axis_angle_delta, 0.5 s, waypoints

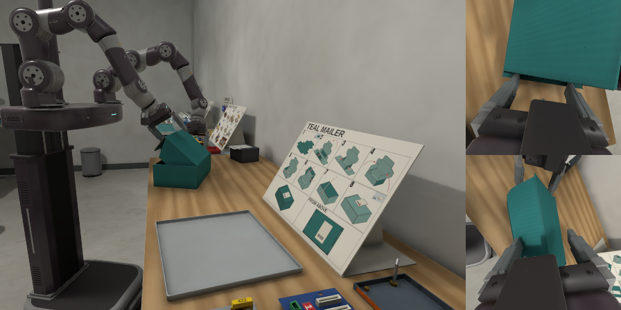R 447 -4 186, 44 46 -77, 86 2 50, 94. L 488 146 94, 1 -46 -89, -100 -2 0, 94. Base. Camera 841 -1049 355, -14 96 -22, 99 15 3

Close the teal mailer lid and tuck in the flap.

right position: 0.9 0.0 -5.3; rotation: -0.07 0.99 0.10 2.5; gripper: 6.1
left position: -0.2 -0.2 -0.6; rotation: 0.27 0.96 -0.11 1.4; gripper: 9.4
base: 0.0 0.0 0.0
